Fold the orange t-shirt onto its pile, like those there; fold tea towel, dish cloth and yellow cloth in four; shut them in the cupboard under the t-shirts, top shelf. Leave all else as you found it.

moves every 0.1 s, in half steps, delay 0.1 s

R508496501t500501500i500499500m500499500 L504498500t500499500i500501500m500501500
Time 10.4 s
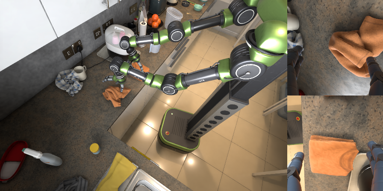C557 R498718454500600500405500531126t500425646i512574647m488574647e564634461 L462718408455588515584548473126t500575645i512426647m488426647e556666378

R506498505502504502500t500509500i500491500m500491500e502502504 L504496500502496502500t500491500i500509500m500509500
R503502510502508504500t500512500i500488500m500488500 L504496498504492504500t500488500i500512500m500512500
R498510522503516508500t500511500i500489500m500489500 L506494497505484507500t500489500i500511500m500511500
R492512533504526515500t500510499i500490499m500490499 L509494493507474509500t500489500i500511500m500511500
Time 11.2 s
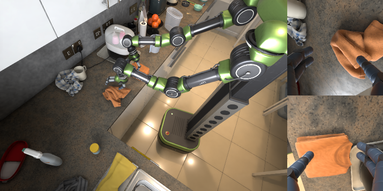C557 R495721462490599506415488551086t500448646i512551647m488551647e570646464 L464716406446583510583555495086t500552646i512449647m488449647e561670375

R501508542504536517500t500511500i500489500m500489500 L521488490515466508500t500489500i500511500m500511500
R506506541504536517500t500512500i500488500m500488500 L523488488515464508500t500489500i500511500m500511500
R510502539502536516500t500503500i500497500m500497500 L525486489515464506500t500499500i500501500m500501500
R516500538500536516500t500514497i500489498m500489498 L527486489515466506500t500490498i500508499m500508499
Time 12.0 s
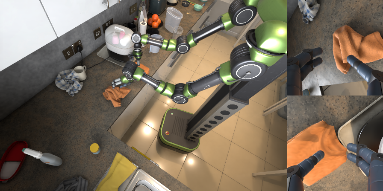C557 R498723476477596516449474582041t500472644i512530646m488530646e587665470 L472712402438578500572557541046t500531645i512468646m488468646e574679371

R535488530496536514500 L541484490520468500500t500506502
R541484529496536514500 L543482491520468498500
R544480525494536513500 L545482491522468498500
R548478523493536513500t500499500 L547482491523468496500
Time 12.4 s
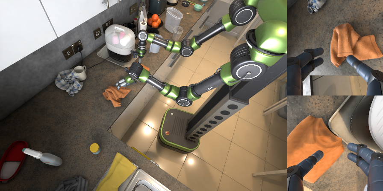C557 R504721482473594520472472592049t500467645i512533647m488533647e597673472 L479709400438579497561550561048t500533645i512468646m488468646e581683368

R550476522491536513500 L549482493523468496500i500499500m500499500
R554474518491536513500 L551480496523468494500
R557470514491536513500 L555480496523470494500
R561468513489536513500 L557480498523470492500
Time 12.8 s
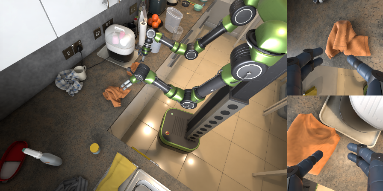C557 R512716485470593521495476597050t500466645i512533647m488533647e609680472 L487706399441581496549539578049t500534646i512467646m488467646e588686366

R563464509487534513500 L561478499525470491500
R566462505487534513500 L561476499525472491500
R568458501487534513500 L562474501525472491500
R571456498485534512500 L564474501525474489500
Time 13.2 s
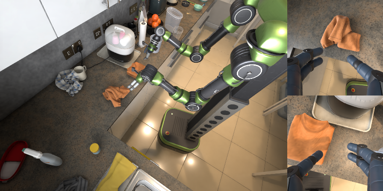C557 R523710487467592520518485597050t500466645i512533647m488533647e621685471 L498702399446584499535524591049t500534646i512467646m488467646e596688363

R573452494483532512500 L568472503526474487500
R576450490483530512500 L568472503528474487500
R578446488481530512500 L572470506528476485500
R580444485481530512500 L574468508528476485500
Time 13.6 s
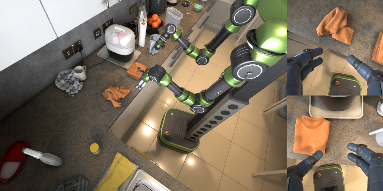C557 R536701486464592518538497593050t500466645i512533647m488533647e634689468 L510697400452588504521506598049t500534646i512467646m488467646e604689361

R572448484483526512500 L566470507524480485500
R556458484485520508500 L552476506519484488500
R536472488489512505500 L534484504513490491500
R517486494
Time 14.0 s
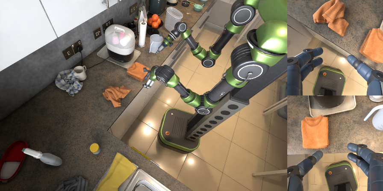C557 R548693483460591513551510586050t500466645i512533647m488533647e646690464 L521692402459590512509491599049t500534646i512467646m488467646e612690359

R506496499
hold
hold
hold
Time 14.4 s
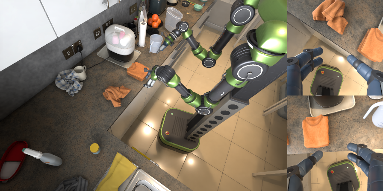C557 R549692483460591513552511585050t500466645i512533647m488533647e648690464 L522692402460591513507489599049t500534646i512467646m488467646e613690359

hold
L504498498
R504498498 L504498498
L504498498
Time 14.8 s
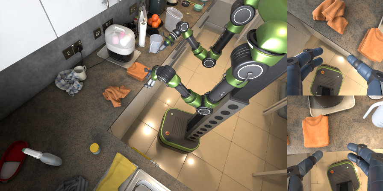C557 R549692483460591513552511585050t500466645i512533647m488533647e648690464 L522692402460591513507489599049t500534646i512467646m488467646e613690359

hold
hold
B500501500
B503505498
L502498498 B508512495
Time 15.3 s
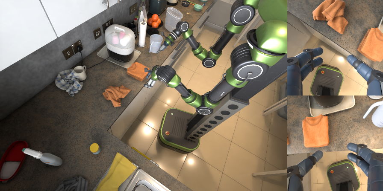C557 R549692482460591513552511585050t500466645i512533647m488533647e648690463 L522692402460591513507489599049t500534646i512467646m488467646e613690358

B514520491
B519529488
R493500493502500500500 B524536485
B529543483
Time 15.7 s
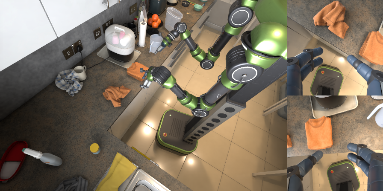C557 R543692479460591514554511583050t500466645i512533647m488533647e642690458 L514691399460591514510490599049t500534646i512467646m488467646e605690353

B532548480
B535552478
R502498498 B537554477
B539557476
